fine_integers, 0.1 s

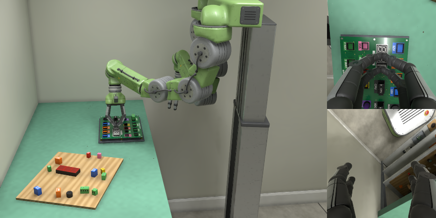R 189 -439 44, 0 0 -100, 50 87 0, 126, tips 18 -74 147, 18 74 147, -18 74 147, -18 -74 147. L 479 -82 64, -5 25 -97, 98 19 0, 0, tips 18 7 146, 18 -6 146, -18 -7 146, -18 6 146. Base. Camera 182 1585 805, 4 -93 -37, -100 -5 2
18887,-43884,4369,8082,30338,55,12610,1844,-7384,14667,1842,7366,14673,-1842,7366,14673,-1842,-7366,14673,47890,-8248,6373,-18687,-22576,-2445,0,1841,721,14600,1842,-567,14634,-1842,-747,14591,-1842,568,14601,0,0,0

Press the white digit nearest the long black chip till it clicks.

18920,-43894,4347,8088,30338,50,12610,1844,-7381,14669,1842,7362,14675,-1842,7362,14675,-1842,-7362,14675,48024,-8644,5700,-18693,-22589,-2438,37,1841,482,14493,1842,-172,14462,-1842,-416,14473,-1842,235,14477,-5,-14,-4
